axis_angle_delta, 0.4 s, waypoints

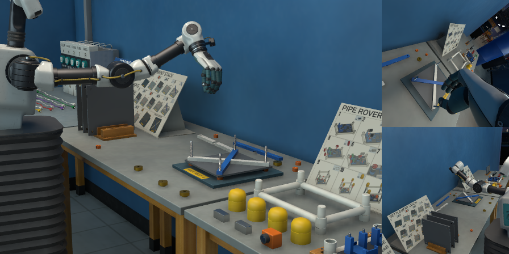R 670 -369 278, -12 1 -99, 41 -91 -6, 18, tips 15 30 124, 21 64 125, 4 64 125, -13 65 122, -27 67 110. Base. Camera -234 -2266 615, 39 89 -22, 92 -40 0

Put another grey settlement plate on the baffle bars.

position: 0.0 0.6 0.5; rotation: -0.15 0.53 -0.83 0.5; gripper: 2.0; thumb: 0.0 -0.1 0.0; index: 0.0 0.0 0.0; middle: 0.0 0.1 0.0; ring: 0.0 0.0 0.0; little: 0.0 0.0 0.0
base: 0.0 0.0 0.0
